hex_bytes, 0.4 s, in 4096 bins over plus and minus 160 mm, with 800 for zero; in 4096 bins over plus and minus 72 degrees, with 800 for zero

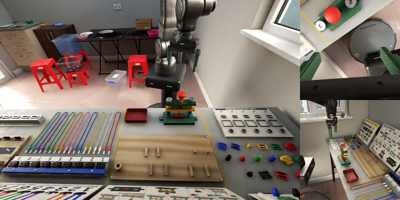R 131 282 566, 0 100 0, -85 0 53, 110. Base. Camera 1318, -3 64 76, 100 5 0

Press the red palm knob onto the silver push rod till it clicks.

done
